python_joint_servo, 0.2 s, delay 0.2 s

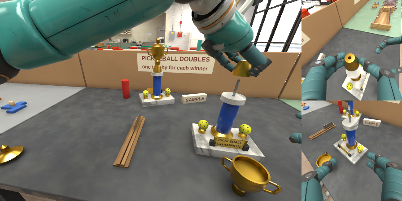R joints 9 36 12 127 65 -78 68, 429 -252 899, 55 53 -65, 70 -72 0, 73, tips 0 -46 145, 12 45 147, -12 44 146. L joints 73 23 -49 98 -134 61 -80, 522 -157 993, 43 -67 -60, -89 -43 -16, 32, tips 0 25 145, 12 -22 146, -12 -26 147. Torso joints 469. Base. Head 9 26. Camera 198 14 1050, 89 14 -44, 16 -99 0
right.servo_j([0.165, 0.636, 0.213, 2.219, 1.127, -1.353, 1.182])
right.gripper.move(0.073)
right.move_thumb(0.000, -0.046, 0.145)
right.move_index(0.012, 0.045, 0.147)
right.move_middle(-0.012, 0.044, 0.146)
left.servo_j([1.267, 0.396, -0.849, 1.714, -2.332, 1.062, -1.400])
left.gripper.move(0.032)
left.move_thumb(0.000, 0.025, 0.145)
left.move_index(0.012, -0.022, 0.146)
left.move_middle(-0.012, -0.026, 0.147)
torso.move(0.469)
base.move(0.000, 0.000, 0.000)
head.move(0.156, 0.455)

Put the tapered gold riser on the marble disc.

right.gripper.move(0.074)
right.move_middle(-0.012, 0.045, 0.146)
left.servo_j([1.247, 0.398, -0.869, 1.715, -2.359, 1.045, -1.404])
left.gripper.move(0.018)
left.move_thumb(0.000, 0.022, 0.144)
left.move_middle(-0.012, -0.021, 0.146)
head.move(0.158, 0.453)
